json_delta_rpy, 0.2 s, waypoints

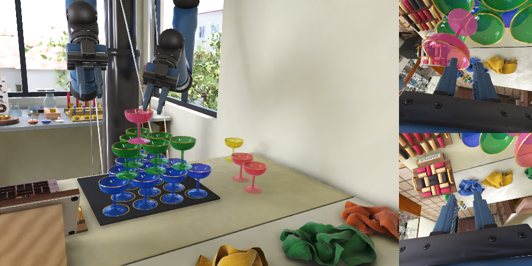R 499 -315 973, 54 -8 -84, 16 99 1, 28. L 511 -154 928, 37 -46 -81, 57 80 -19, 28. Base. Camera 1281 -541 1070, -79 56 -24, 57 82 4

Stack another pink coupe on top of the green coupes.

{"right": {"position": {"x": -0.1, "y": 0.1, "z": 0.1}}, "left": {"position": {"x": 0.1, "y": 22.1, "z": 16.3}, "rotation": {"roll": 0.0, "pitch": -0.4, "yaw": 2.3}}, "base": {"forward": -0.1, "left": -0.1, "turn_left": 0.0}}
